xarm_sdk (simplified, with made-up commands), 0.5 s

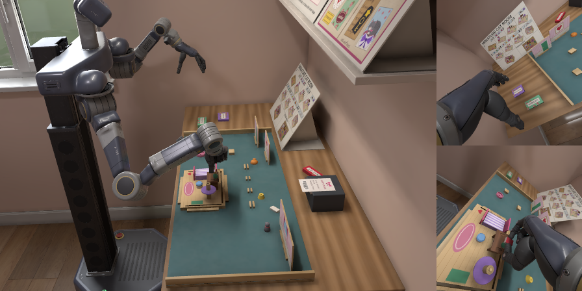R 456 -221 909, 0 3 -100, 14 99 3, 4, tips 18 33 106, 18 59 108, 7 44 65, -10 42 58, -22 41 52. L 367 368 1090, 0 0 -100, -100 0 0, 96, tips 15 12 123, 21 -106 124, 4 -106 125, -13 -107 122, -28 -104 102. Base. Camera 479 -1437 1697, 0 87 -49, 100 -2 -4
right.set_servo_cartesian([455.7, -220.9, 909.3, 178.5, 0.0, 172.2])
right.set_gripper_position(32)
right.move_thumb(17.9, 33.0, 106.3)
right.move_index(18.3, 59.0, 108.0)
right.move_middle(6.5, 44.2, 64.7)
right.move_ring(-9.7, 41.6, 57.5)
right.move_little(-21.7, 41.5, 51.9)
left.set_servo_cartesian([367.2, 367.6, 1090.3, 179.8, -0.1, -90.0])
left.set_gripper_position(850)
left.move_thumb(15.1, 12.0, 123.1)
left.move_index(21.1, -105.7, 124.2)
left.move_middle(4.0, -106.2, 125.3)
left.move_ring(-12.5, -106.9, 121.5)
left.move_little(-28.1, -104.4, 102.2)
base.move(0.0, 0.0, 0.0)

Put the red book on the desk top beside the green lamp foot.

right.set_servo_cartesian([446.6, -198.5, 880.8, 178.1, -0.3, 177.9])
right.set_gripper_position(0)
right.move_thumb(18.2, 36.2, 105.1)
right.move_index(19.1, 54.4, 105.9)
right.move_middle(6.5, 44.3, 64.6)
right.move_ring(-9.8, 41.1, 58.1)
right.move_little(-21.4, 41.5, 51.8)
left.set_servo_cartesian([367.2, 367.6, 1090.5, 179.9, -0.1, -90.0])
base.move(-0.1, 0.1, 0.0)
